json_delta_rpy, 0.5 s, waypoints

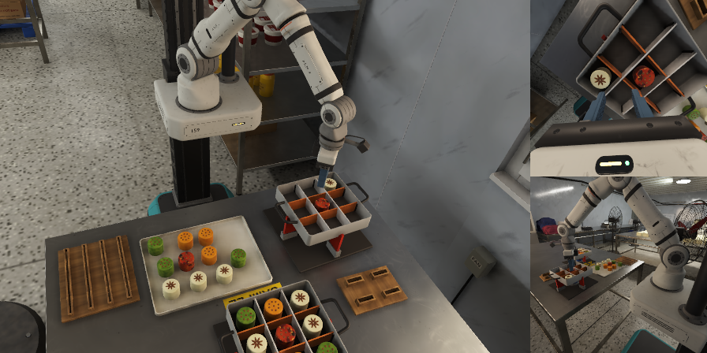R 568 239 163, 0 1 -100, 78 -62 0, 46. Base. Camera 1299 -291 933, -67 32 -67, 36 93 8

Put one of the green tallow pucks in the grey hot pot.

{"arm": {"position": {"x": 68.7, "y": -192.4, "z": -2.4}, "rotation": {"roll": -0.1, "pitch": 0.3, "yaw": 11.1}, "grip": 0.53}, "base": {"forward": 0.1, "left": 0.0, "turn_left": 0.0}}
